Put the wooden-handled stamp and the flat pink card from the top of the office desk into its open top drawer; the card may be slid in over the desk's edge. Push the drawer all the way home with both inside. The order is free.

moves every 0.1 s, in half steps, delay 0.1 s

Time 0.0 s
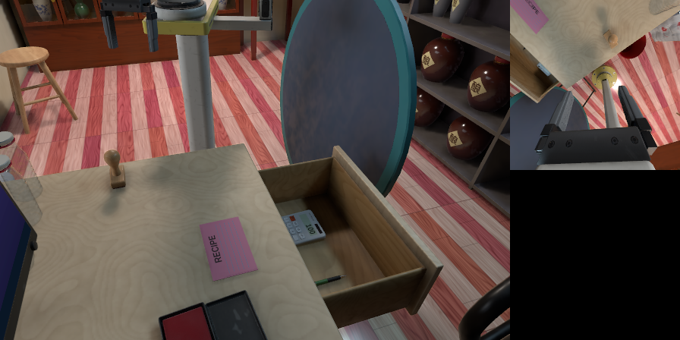C539 R448557406498599487402501520068

hold
R494516498498502499500
R485538496494508500500
R475560493485514500500
R467574491475518502500
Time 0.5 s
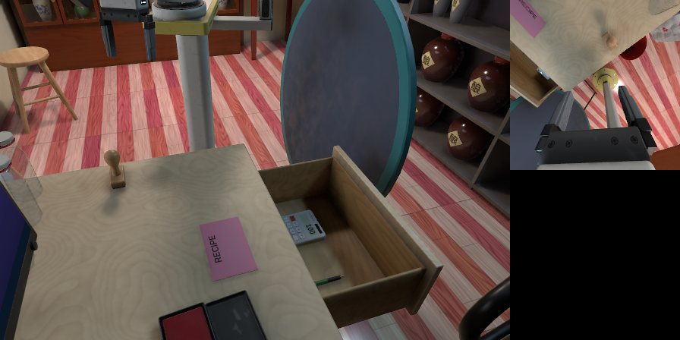C539 R446562405497599484403501524068

R466578489468518502500
R468574487464518503500
R469572485464518503500
R467572485464518503500
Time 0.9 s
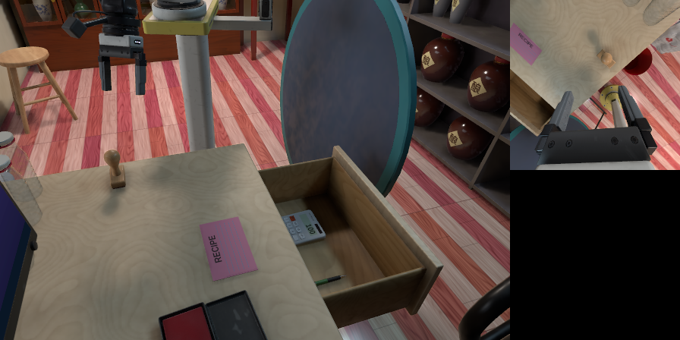C539 R439579403493592462407507536068

R465574484466516503500
R467574483470516504500
R474566483476512504500
R479550484485508502500
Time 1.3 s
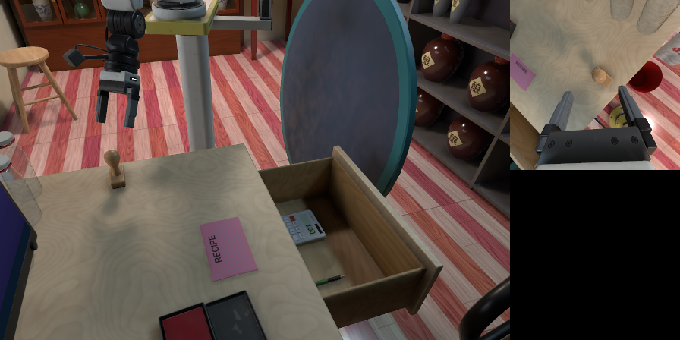C539 R432595399485581443412515544068

R488530491491504502500
R495512495496502501500
hold
hold
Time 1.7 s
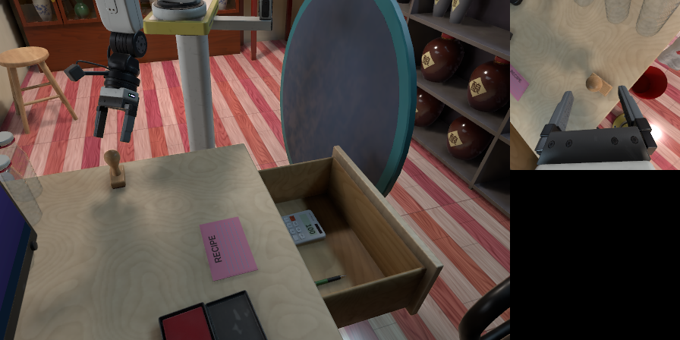C539 R430600398483577439413517546068

R501502498500500500484
R499518489
R497534479
R495544474
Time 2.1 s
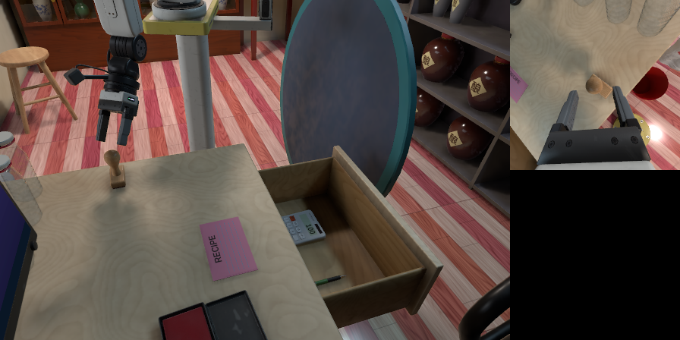C539 R430603396482577439413517546052

R495546472
R496540476
R496530482
R496516491
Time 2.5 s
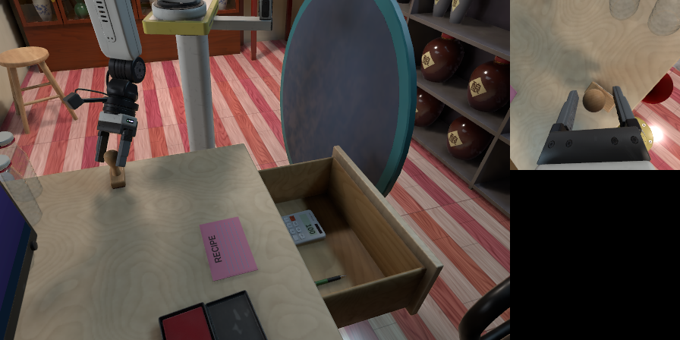C539 R429612391482577439413517546052

hold
R500500500
R500500500500500500460
R500500500500500500460
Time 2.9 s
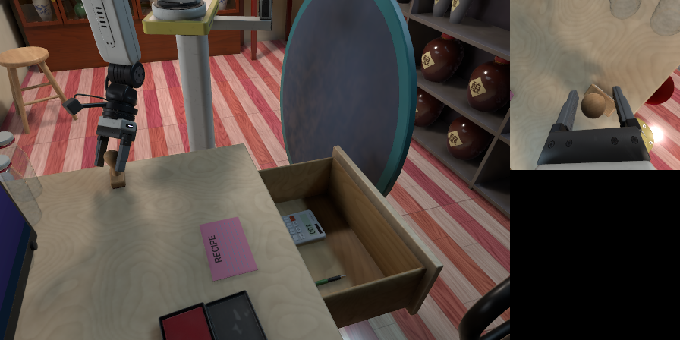C539 R428613390483577439413517546052

R500500500500500500460
R500500500500500500470
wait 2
R506476500500498500500
R515456498500496500500
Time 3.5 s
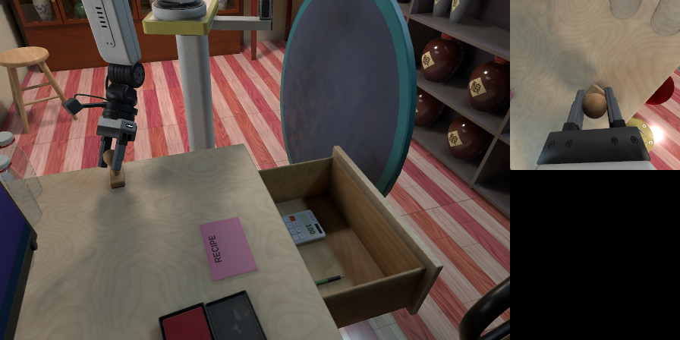C539 R428613390483577439413517546029

R526452497500492500500
R530460498500490500500
R521476497
hold
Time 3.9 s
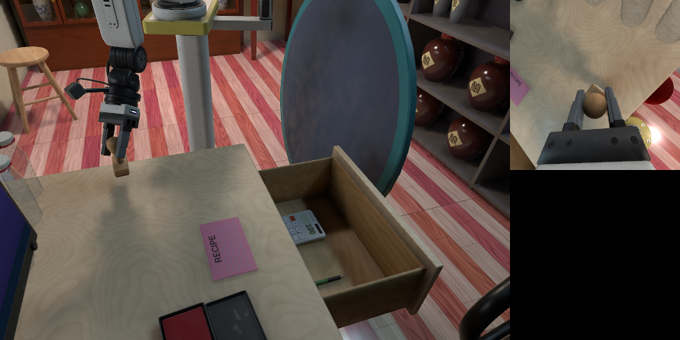C539 R433604389486577438411516542029

hold
R500500500
R504500499
R526500497500496500500
R552500493500490500500
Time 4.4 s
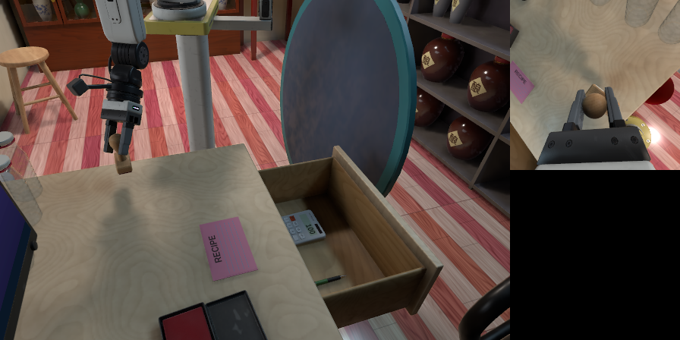C539 R435603389486577438410517541029

R579500490500484500500
R601500488500480500500
R611500486500476500500
R613500487500472500500
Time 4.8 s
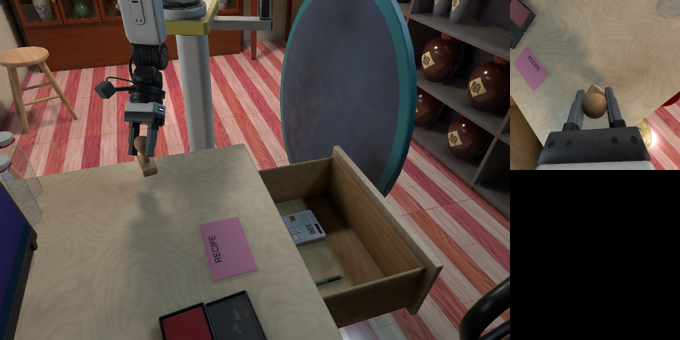C539 R450603387492577437406516531029

R613500487500468500500
R613500487500466500500
R613498487501464498500
R613498489501464498500
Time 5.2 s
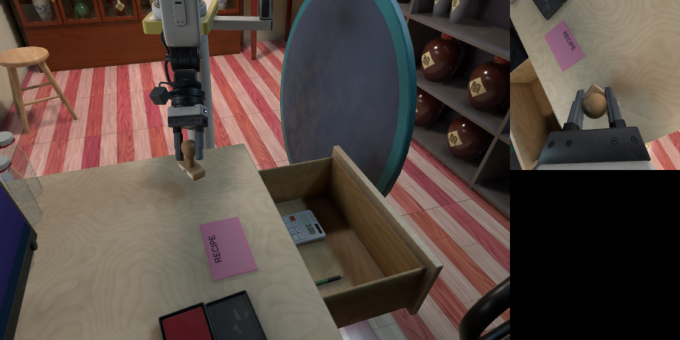C539 R475603384507577437402516509029

R613500489500464500500
R613500489500464500500
R613500489500466500500
R613500489500466500500
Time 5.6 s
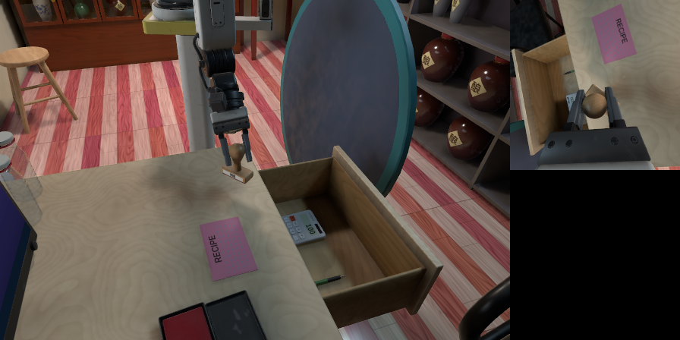C539 R499603382523577441403516483029

R613500489500468500500
R611502488501470498500
R608510490501474498500
R606522489500478500500
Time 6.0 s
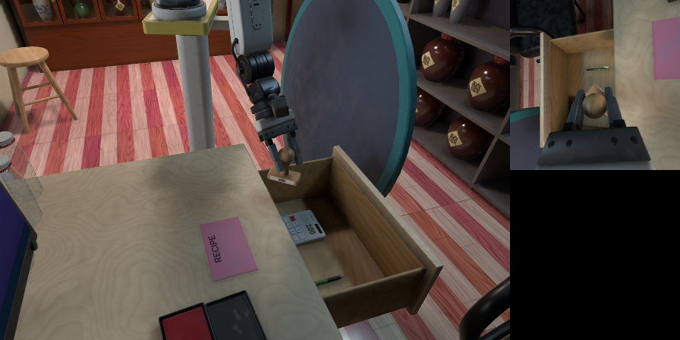C539 R524603379536578448410516460029

R600540490500486500500
R589556491500492500500
R570576492
R549592495
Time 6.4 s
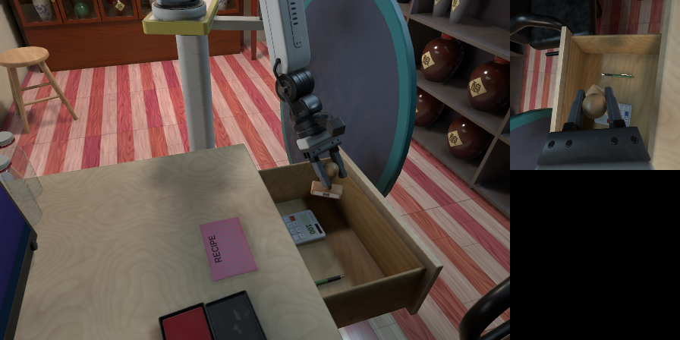C539 R545612377542578453415516450029

R530602498
R517606498
R511608499
R509606498
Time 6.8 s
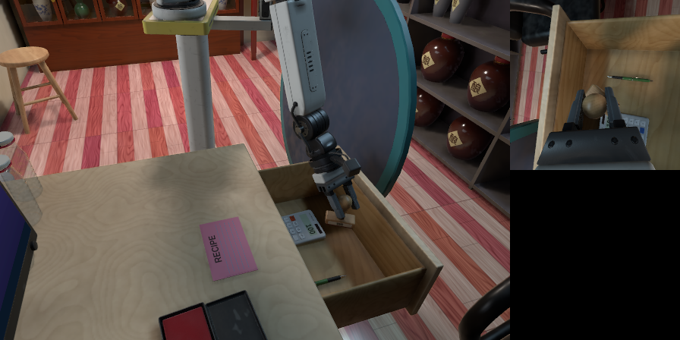C539 R553633376542578453415516450029

R504594499
R502580501
R500560500
R500542500
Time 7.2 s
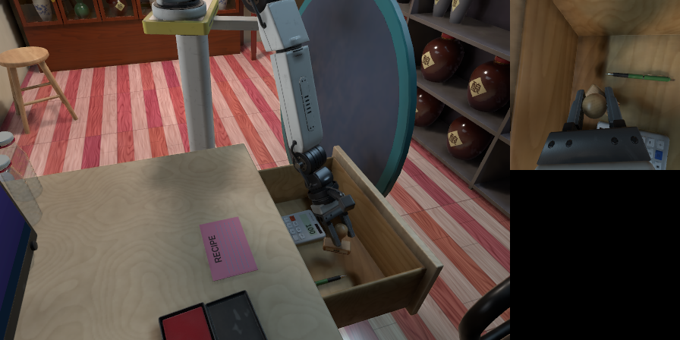C539 R555653376542578453415516450029

R500520500
hold
hold
R500500500
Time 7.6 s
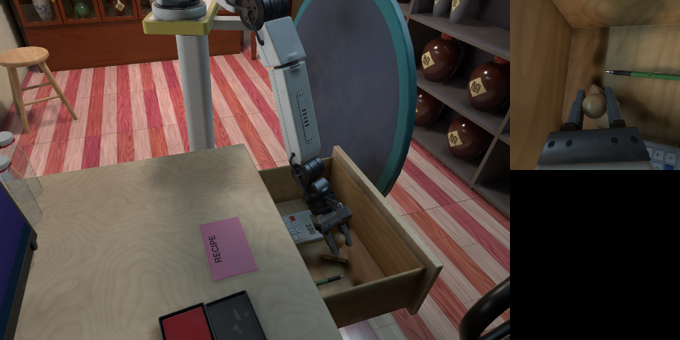C539 R555659376542578453415516450029

hold
R500504500
R500510500
R499512502
R499512502
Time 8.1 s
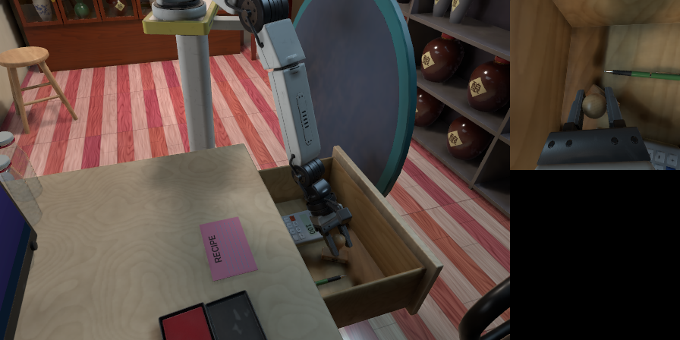C539 R555661376542578453415516450029

R500500500
hold
hold
hold
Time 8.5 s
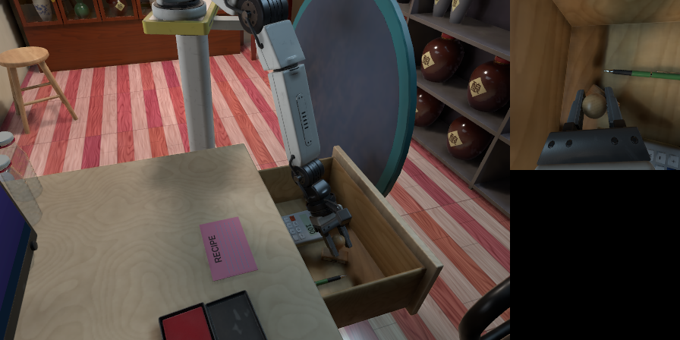C539 R555661376542578453415516450029

hold
hold
R500500500500500500523
hold
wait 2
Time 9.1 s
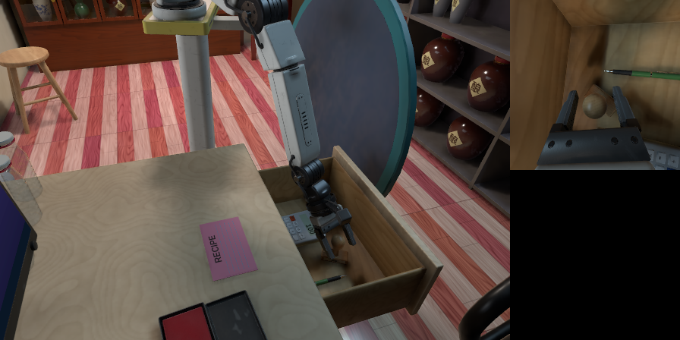C539 R555661376542578453415516450052

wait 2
R497476503
R495448505
R491420502
R487404501500500500460
